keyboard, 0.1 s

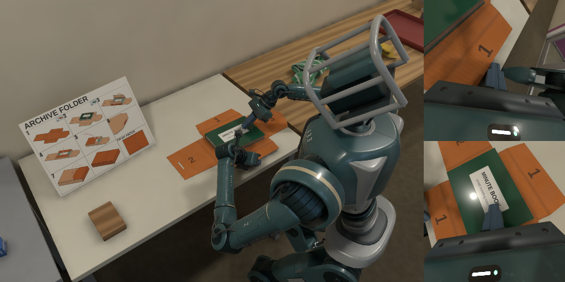R 110 1059 1156, -64 74 -21, -32 -2 95, 0. L 147 1080 969, 59 70 39, 77 -36 -52, 0. Base. Camera 1098, -2 70 71, 100 3 0

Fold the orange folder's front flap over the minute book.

L> a2 r2 i6 e7 j4
